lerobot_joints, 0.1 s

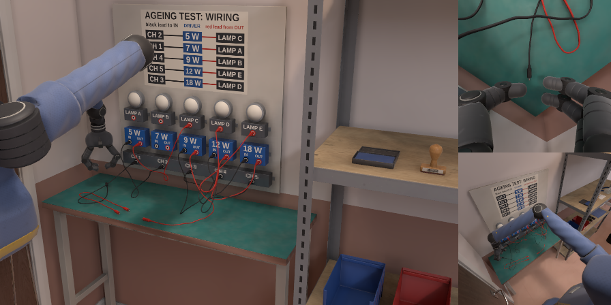R joints 105 -1 -122 80 -56 17 43, 835 175 84, 7 6 -100, -65 76 0, 24, tips 0 -24 159, 15 22 160, -15 23 160. Torso joints 686. Base. Camera -706 -1167 817, 86 41 -32, 43 -90 0
{"j1.pos": 105.5, "j2.pos": -1.0, "j3.pos": -122.1, "j4.pos": 80.0, "j5.pos": -56.3, "j6.pos": 16.6, "j7.pos": 43.1, "grip.pos": 16, "thumb_x.pos": 0.0, "thumb_y.pos": -24.2, "thumb_z.pos": 158.8, "index_x.pos": 15.2, "index_y.pos": 22.5, "index_z.pos": 160.1, "middle_x.pos": -15.2, "middle_y.pos": 22.8, "middle_z.pos": 160.1, "t1.pos": 685.9, "forward.pos": 0.0, "left.pos": 0.0, "turn_left.pos": 0.0}

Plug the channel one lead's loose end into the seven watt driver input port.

{"j1.pos": 104.6, "j2.pos": -0.8, "j3.pos": -122.5, "j4.pos": 79.8, "j5.pos": -55.7, "j6.pos": 16.0, "j7.pos": 42.3, "grip.pos": 12, "thumb_x.pos": 0.0, "thumb_y.pos": -20.2, "thumb_z.pos": 156.8, "index_x.pos": 15.2, "index_y.pos": 19.4, "index_z.pos": 159.1, "middle_x.pos": -15.2, "middle_y.pos": 19.8, "middle_z.pos": 159.1, "t1.pos": 685.9, "forward.pos": 0.0, "left.pos": 0.0, "turn_left.pos": 0.0}
